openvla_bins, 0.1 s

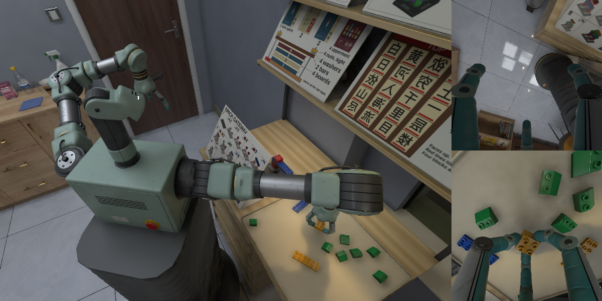R 370 291 945, 8 71 70, -59 60 -54, 28, tips 0 -19 144, 21 10 146, -20 10 146. L -342 -202 1116, 8 71 70, 98 8 -20, 142, tips 0 82 147, 71 -41 147, -71 -41 147. Base. Camera 944, -8 -71 -70

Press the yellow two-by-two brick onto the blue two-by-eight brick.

122 112 138 130 148 147 23 128 128 128 128 128 128 128 128 128 128 128 128 128 128 128 255 128 128 128 128 128 128 128 128 128 128 128 128
